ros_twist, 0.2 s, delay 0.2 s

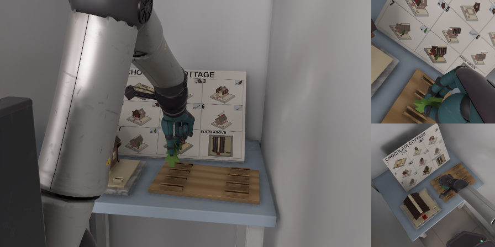R 569 -44 94, 0 -1 -100, 100 4 0, 3, tips 15 38 124, 24 57 125, 6 56 125, -10 41 57, -22 41 51. Base. Camera -307 -244 430, 94 18 -28, 19 -98 2

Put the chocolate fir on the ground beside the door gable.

twist: {linear: {x: -0.108, y: 0.189, z: -0.019}, angular: {x: 0.00, y: 0.00, z: 0.02}}
gripper: {position: 0.000}
thumb: {thumb_x: 0.000, thumb_y: 0.000, thumb_z: 0.000}
index: {index_x: 0.000, index_y: 0.000, index_z: 0.000}
middle: {middle_x: 0.000, middle_y: 0.000, middle_z: 0.000}
ring: {ring_x: 0.000, ring_y: 0.000, ring_z: 0.000}
little: {little_x: 0.000, little_y: 0.000, little_z: 0.000}
cmd_vel: {linear: {x: 0.000, y: 0.000}, angular: {z: 0.00}}
